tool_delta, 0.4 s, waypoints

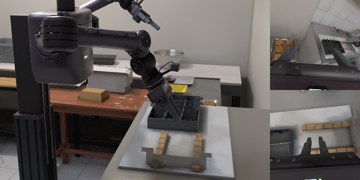R 139 441 1175, 54 83 -11, -20 0 -98, 22. L 91 230 1925, 64 50 -58, -45 -38 -81, 110. Base. Camera 554, 0 29 96, 100 0 0

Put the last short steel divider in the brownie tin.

R508657517500500500500 L500501500500500500500
